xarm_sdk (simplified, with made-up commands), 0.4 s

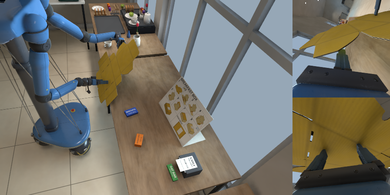R 427 -29 798, 92 23 -33, -38 77 -51, 94. L 637 153 976, 9 -99 -10, -21 8 -97, 0. Base. Camera 330 -1303 1971, 25 63 -73, 96 -28 9
right.set_servo_cartesian([426.7, -28.5, 797.6, -123.0, 52.5, -103.2])
right.set_gripper_position(850)
left.set_servo_cartesian([636.6, 153.0, 976.1, -96.1, -11.8, -173.7])
left.set_gripper_position(0)
base.move(0.0, 0.0, 0.0)

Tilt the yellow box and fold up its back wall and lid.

right.set_servo_cartesian([436.2, -29.5, 790.0, -136.3, 48.5, -113.7])
left.set_servo_cartesian([625.9, 133.9, 983.4, -96.3, -12.2, -177.2])
base.move(-0.1, 0.1, 0.0)
